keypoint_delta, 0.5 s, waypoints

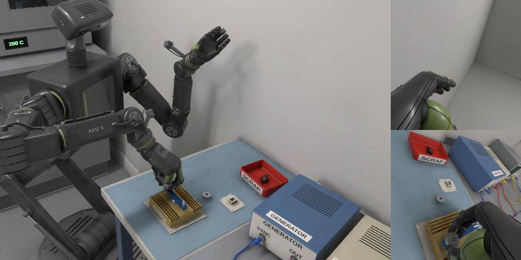R -46 686 820, 0 100 0, 96 0 -28, 18, tips 15 30 124, 24 63 125, 6 63 125, -10 41 57, -22 41 51. L 53 363 1109, 3 -33 -94, -67 69 -26, 96, tips 15 12 123, 21 -106 124, 4 -106 125, -13 -107 122, -28 -104 102. Base. Camera 756, 3 52 85, 100 -5 0

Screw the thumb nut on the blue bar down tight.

R501500501531499511470499488t503518494i498491497m500492497r500502500l500501500 L501500500t500500500i500500500m500500500r500500500 B500500500
